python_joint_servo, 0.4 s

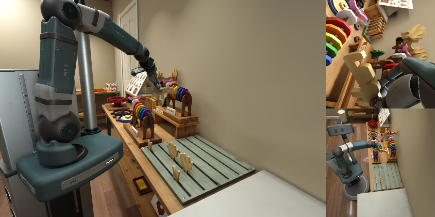R joints -90 2 108 24 -44, 70 538 1124, 41 28 -87, -56 83 0, 4, tips 14 37 125, 24 55 126, 6 57 125. Torso joints 574. Base. Camera 593 -210 1254, -53 81 -26, 83 56 3
arm.servo_j([-1.577, 0.029, 1.883, 0.426, -0.764])
arm.gripper.move(0.004)
arm.move_thumb(0.014, 0.037, 0.125)
arm.move_index(0.024, 0.055, 0.126)
arm.move_middle(0.006, 0.057, 0.125)
torso.move(0.574)
base.move(0.000, 0.000, 0.000)

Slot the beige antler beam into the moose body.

arm.gripper.move(0.000)
arm.move_thumb(0.016, 0.049, 0.121)
arm.move_index(0.023, 0.049, 0.124)
arm.move_middle(0.006, 0.052, 0.123)
base.move(0.000, 0.000, 0.063)
